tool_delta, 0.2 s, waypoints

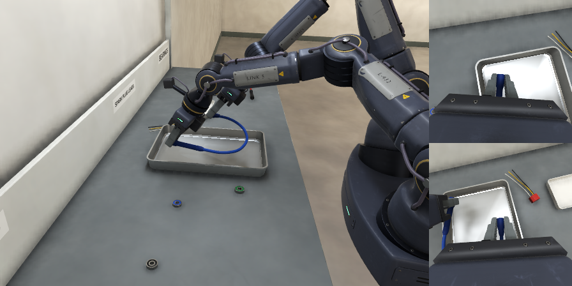R 7 399 997, -57 81 12, 21 0 98, 15. L -102 436 872, -47 87 17, 35 1 94, 17. Base. Camera 1358, 2 45 89, 100 -4 0

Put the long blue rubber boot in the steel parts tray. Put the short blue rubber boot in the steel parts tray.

R489500515500500500485 L484500528500500500483 B500500500
